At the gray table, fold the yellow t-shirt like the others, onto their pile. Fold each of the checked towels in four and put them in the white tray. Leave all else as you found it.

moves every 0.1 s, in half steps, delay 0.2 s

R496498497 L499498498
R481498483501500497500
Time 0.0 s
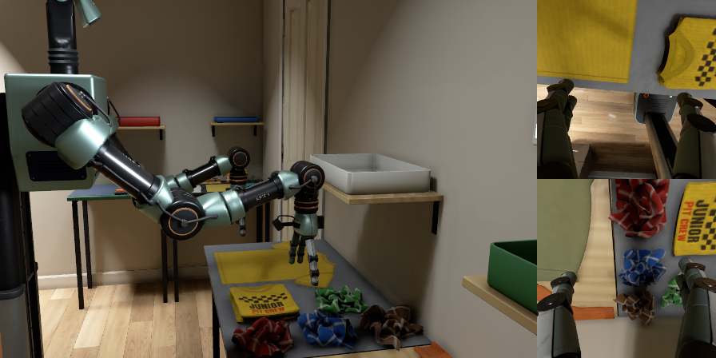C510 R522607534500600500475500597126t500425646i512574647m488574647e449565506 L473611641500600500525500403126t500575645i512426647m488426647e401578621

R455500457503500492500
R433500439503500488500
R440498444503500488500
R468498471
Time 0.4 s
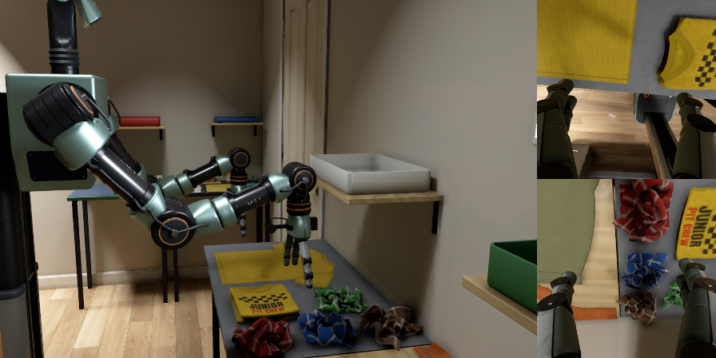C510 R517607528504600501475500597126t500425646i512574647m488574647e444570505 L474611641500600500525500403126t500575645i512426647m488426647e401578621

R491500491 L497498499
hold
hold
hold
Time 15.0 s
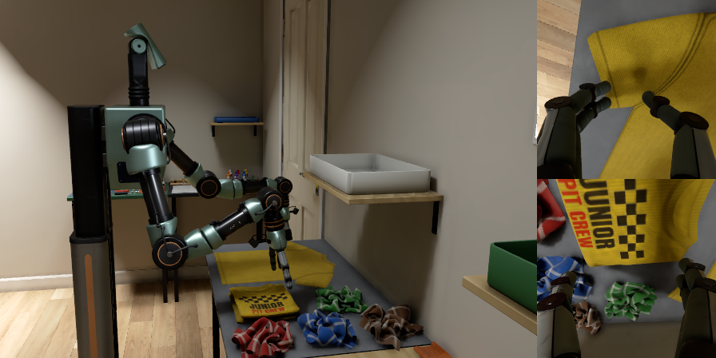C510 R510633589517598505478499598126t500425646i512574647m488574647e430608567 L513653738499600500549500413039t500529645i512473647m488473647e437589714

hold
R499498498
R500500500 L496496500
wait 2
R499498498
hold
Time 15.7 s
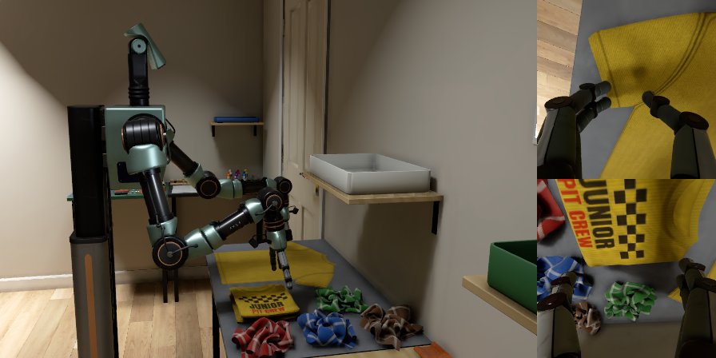C510 R510633589517599505478499598126t500425646i512574647m488574647e430608568 L512653738500600500549500413039t500529645i512473647m488473647e436589714

hold
L499502498
L499506498
L499508498
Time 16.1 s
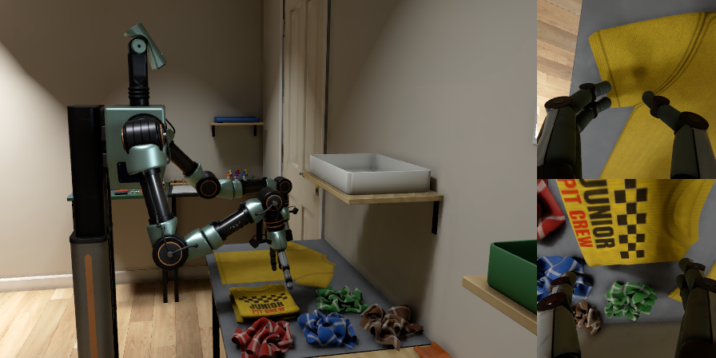C510 R510633589517599505478499598126t500425646i512574647m488574647e430608567 L512653738500600500549500413039t500529645i512473647m488473647e436589714

L497508499
L497508499
L497508499
L500508500
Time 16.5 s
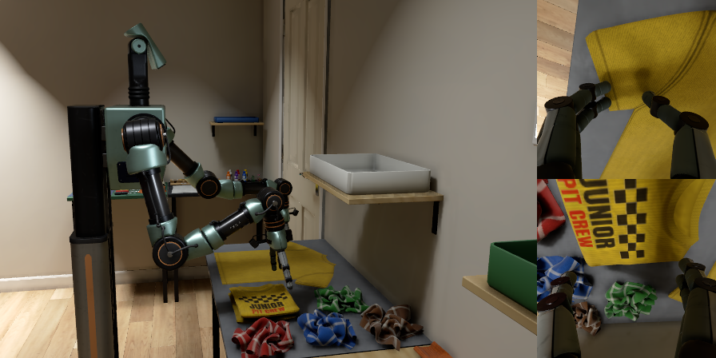C510 R510633589517599505478499598126t500425646i512574647m488574647e430608567 L512655738500600500549500413039t500529645i512473647m488473647e437589714

L500506500
L499506498
L499508498
L499508498
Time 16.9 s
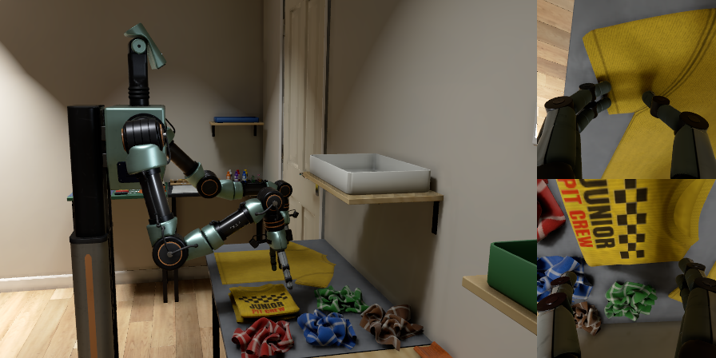C510 R510633589517599505478499598126t500425646i512574647m488574647e430608567 L513657738499600500549500413039t500529645i512473647m488473647e437589714

L497498499
hold
hold
hold
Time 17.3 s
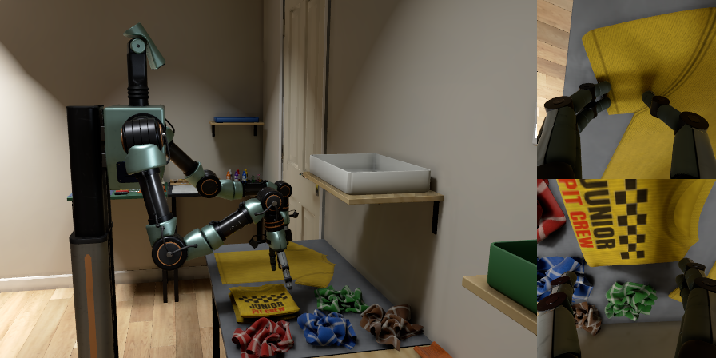C510 R510633589517598505478499598126t500425646i512574647m488574647e430608567 L512657737499600500549500413040t500529645i512472646m488472646e438588714

L497498499
Lm500499500
Li500499500
L497502499
hold
L497504499
Lm500499501
Li500499501
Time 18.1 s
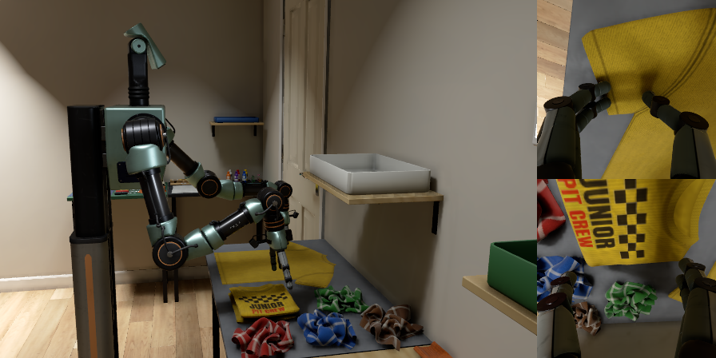C510 R510633589517598505478499598126t500425646i512574647m488574647e430608567 L513657738500600500549500413040t500529645i512472646m488472646e437589714

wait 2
Lt500495500i500505500m500505500
L498504496
L500506496t500495500i500505500m500505500
L501504493t500495500i500505500m500505500
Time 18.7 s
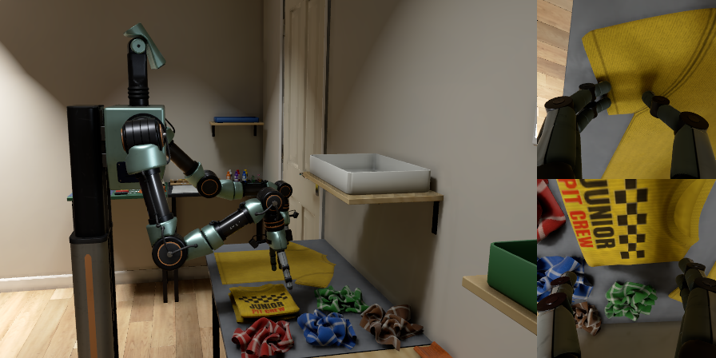C510 R510633589517598505478499598126t500425646i512574647m488574647e430608567 L513657738499600500549500413038t500528645i512473647m488473647e438588714

L501504493t500495500i500505500m500505500
L501504493t500495500i500505500m500505500
L499506494t500495500i500505500m500504500
L499504494t500495500i500504500m500504500
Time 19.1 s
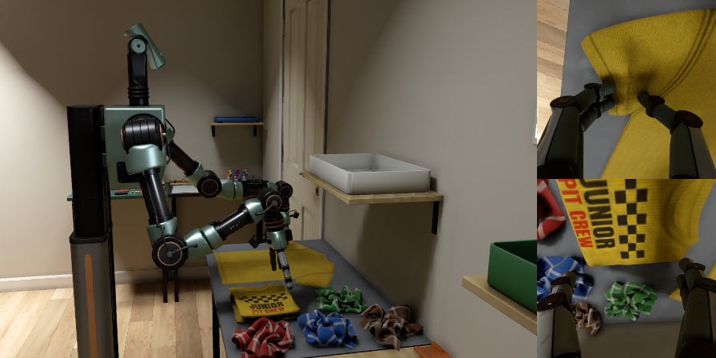C510 R510633589517598505478499598126t500425646i512574647m488574647e430608567 L513657737500600500549500413026t500522645i512479646m488479646e438588713

L499504494500500500500t500495500i500504500m500504500
L499506494t500495500i500504500m500504500
L499506494t500495500i500504500m500504500
L497504495t500495500i500504500m500504500
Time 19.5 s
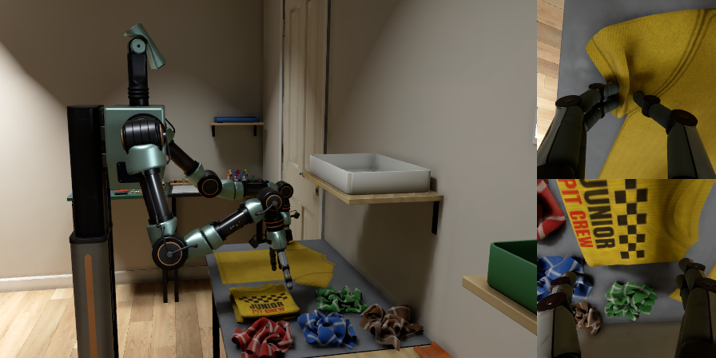C510 R510633589517598505478499598126t500425646i512574647m488574647e430608567 L514657736500600500549500413016t500517645i512484646m488483646e438588713

L497504495t500495500i500504500
L498506496t500495500i500504500m500504500
L498506496t500495500i500504500
Lt500496500i500504500m500503500
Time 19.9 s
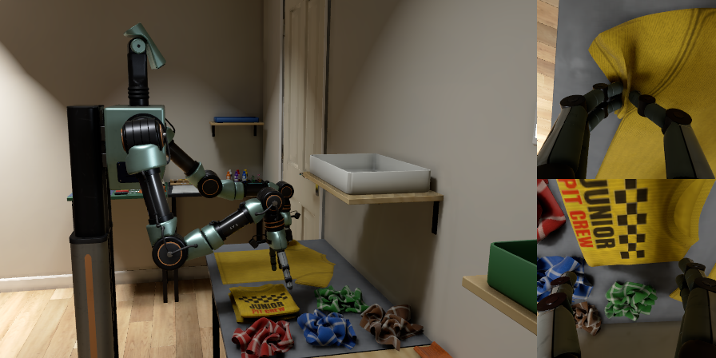C510 R510633589517598505478499598126t500425646i512574647m488574647e430608567 L514657735500600500549500413006t500511645i512488646m488488646e439588712

Lt500495500i500504500m500504500
L496506500t500500499i500504500
Lt500500499i500505500m500504500
L496506500i500506500m500505500
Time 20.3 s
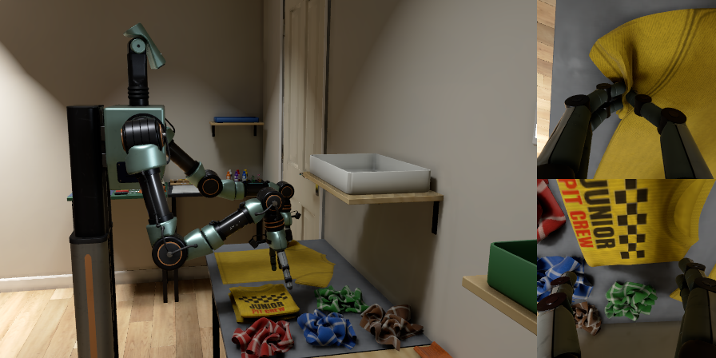C510 R510633589517598505478499598126t500425646i512574647m488574647e430608567 L515657734500600500549500413000t500507646i512491647m488490647e439588712

Li500506500m500505500
Lt500499500i500504500m500505500
Li500501499m500506499
Lt500497499i500504499m500503499
Lt500486494i500511495m500510495
Lt500478488i500518491m500516491
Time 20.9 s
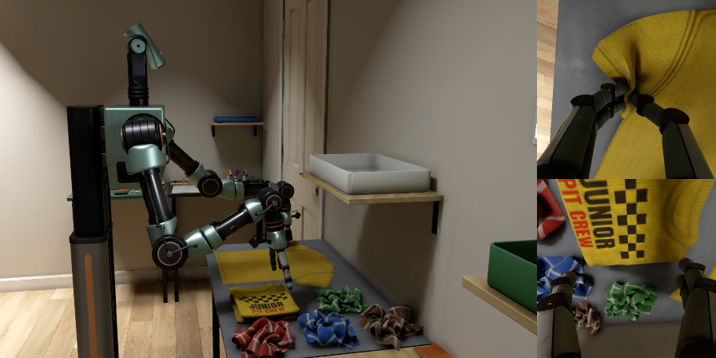C510 R510633589517598505478499598126t500425646i512574647m488574647e430608567 L515657734500600500549500413000t500511646i512495647m488495647e439588712

Lt500474484i500521488m500520489
Lt500475485
hold
Li500520489
L495502498
L496488495498502496500
L498470492497504493500
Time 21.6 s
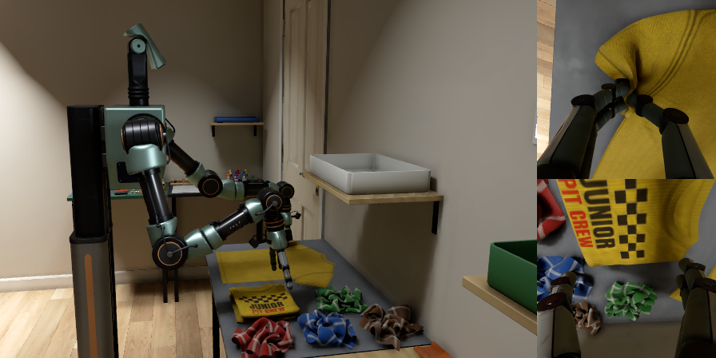C510 R510633589517598505478499598126t500425646i512574647m488574647e430608567 L515657734500600500549500413000t500509645i512497646m488496646e439588712

L501458488496506491500
L502456486497508493500
L502460481501508493500
L505462478504508494500
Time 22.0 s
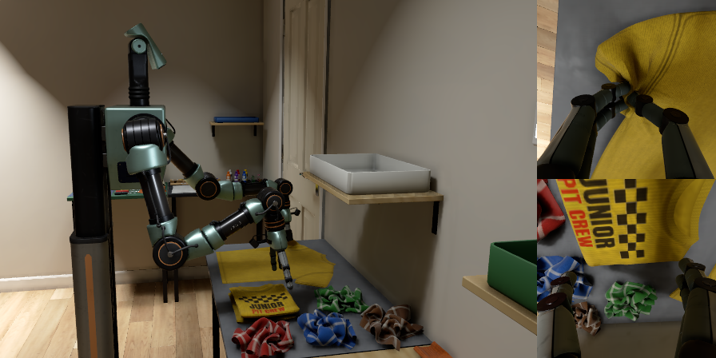C510 R510633589517599505478499598126t500425646i512574647m488574647e430608567 L515653733504600498547496412000t500509645i512497646m488497646e436590712

L507466472505510496500
L509468472505510496500
L509474467505510497500
L510478464506512499500
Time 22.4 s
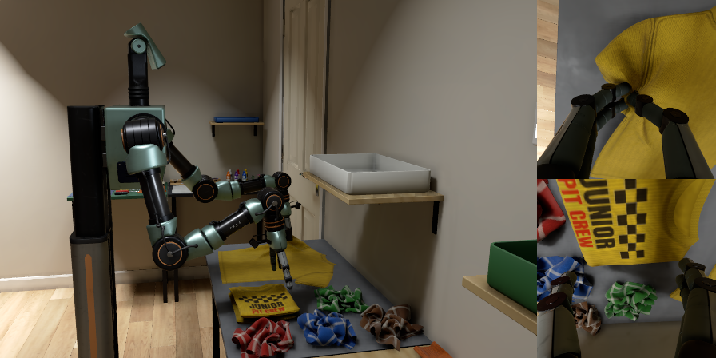C510 R510633589517599505478499598126t500425646i512574647m488574647e430608567 L517645728508600499541496409000t500509645i512497646m488497646e435592709

L510482460507514501500
L510488460507514501500
L511492457508514503500
L511494457510514502500
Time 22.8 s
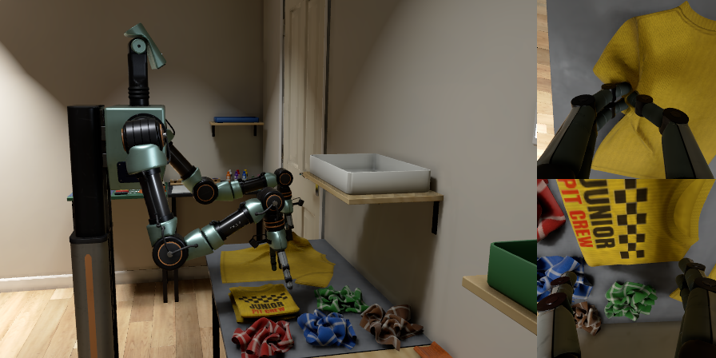C510 R510633589517599505478499598126t500425646i512574647m488574647e430608567 L519641721509600503533500406000t500509645i512497646m488497646e436593703

L511496457510514502500
L509500458508516503500
L510506460507516506500
L509512463505514506500
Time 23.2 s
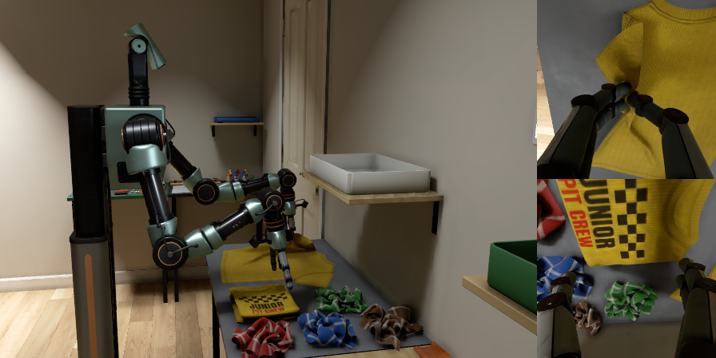C510 R510633589517599505478499598126t500425646i512574647m488574647e430608567 L521640713508599509524506403000t500508645i512497646m488497646e438592695

L509518463505514506500
L506518466505514506500
L503510479
L499502494
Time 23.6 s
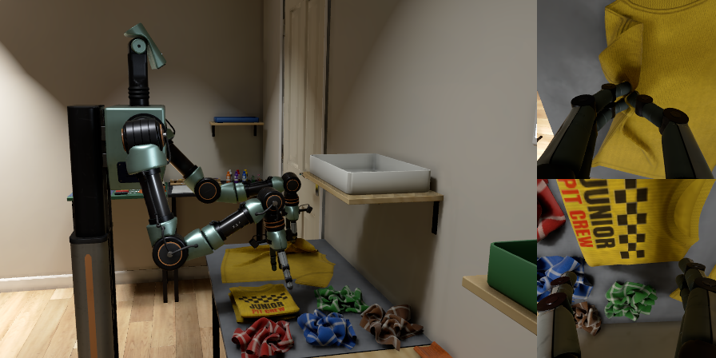C510 R510633589517599505478499598126t500425646i512574647m488574647e430608567 L523643705505599512512511401000t500508645i512497646m488497646e441589688

hold
hold
hold
hold
